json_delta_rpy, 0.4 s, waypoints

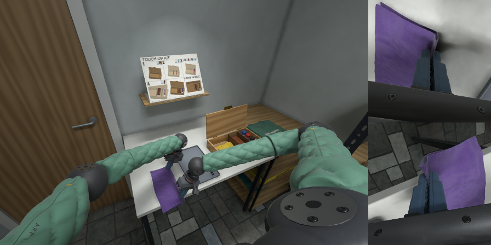R 516 -309 28, 7 40 -91, 17 90 41, 3. L 718 -346 29, 7 40 -91, -16 -90 -41, 2. Base. Head -35 32. Camera 137 -61 781, 69 -48 -54, -57 -82 0

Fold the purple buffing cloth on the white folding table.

{"right": {"position": {"x": -1.7, "y": -6.3, "z": -4.2}, "rotation": {"roll": 1.2, "pitch": -0.3, "yaw": 0.1}, "grip": 0.05}, "left": {"position": {"x": -0.5, "y": -6.7, "z": -4.2}, "rotation": {"roll": 0.3, "pitch": -0.1, "yaw": 0.0}, "grip": 0.01}, "base": {"forward": 0.0, "left": 0.1, "turn_left": 0.0}, "head": {"pan": 0.1, "tilt": 0.0}}
